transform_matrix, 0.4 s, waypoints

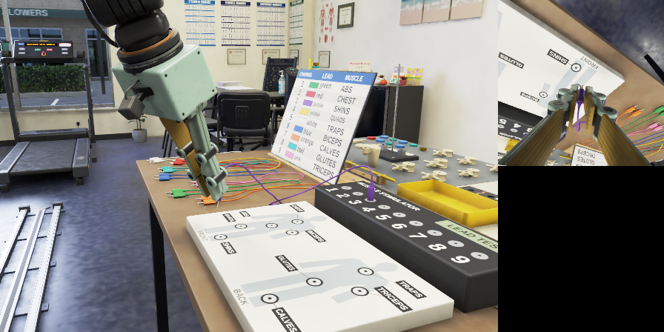R 627 -452 906, 39 24 -89, -46 89 4, 12. Base. Camera 454 -1122 1117, 33 91 -25, 94 -34 0
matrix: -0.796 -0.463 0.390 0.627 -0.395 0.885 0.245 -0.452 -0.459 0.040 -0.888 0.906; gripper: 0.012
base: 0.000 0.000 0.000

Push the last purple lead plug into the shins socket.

matrix: -0.710 -0.505 0.490 0.621 -0.414 0.863 0.289 -0.474 -0.569 0.002 -0.822 0.880; gripper: 0.000
